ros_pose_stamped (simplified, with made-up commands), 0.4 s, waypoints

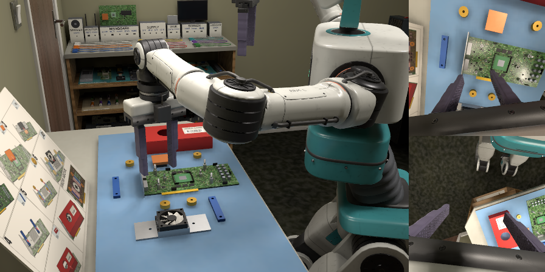R 339 -155 1126, 0 0 -100, 0 100 0, 128. L 462 269 932, -1 1 -100, -67 -74 0, 62. Base. Camera 137 1061 1393, 24 -88 -41, -97 -26 0
right_pose: {position: {x: 0.3388, y: -0.1552, z: 1.1258}, orientation: {x: 0.000, y: 1.000, z: -0.001, w: 0.000}}
right_gripper: {position: 0.1280}
left_pose: {position: {x: 0.4616, y: 0.2689, z: 0.9323}, orientation: {x: -0.934, y: 0.357, z: 0.003, w: 0.001}}
left_gripper: {position: 0.0621}
base: {forward: 0.0000, left: 0.0000, turn_left: 0.000}

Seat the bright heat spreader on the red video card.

right_pose: {position: {x: 0.3389, y: -0.1553, z: 1.1258}, orientation: {x: 0.000, y: 1.000, z: 0.000, w: 0.000}}
left_pose: {position: {x: 0.5061, y: 0.1422, z: 0.9210}, orientation: {x: -0.855, y: 0.519, z: 0.001, w: 0.000}}
base: {forward: -0.0001, left: 0.0000, turn_left: 0.000}
